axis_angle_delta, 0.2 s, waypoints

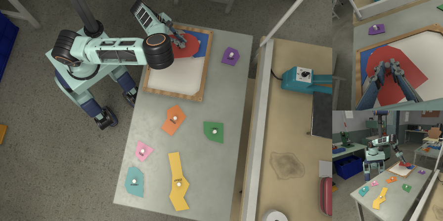R 177 454 81, 58 42 -70, 59 -81 0, 17. Camera 570 21 1164, -15 13 -98, 63 78 1

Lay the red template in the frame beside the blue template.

position: -3.7 -0.2 -0.3; rotation: 0.05 -0.04 -1.00 8.5; gripper: 0.0
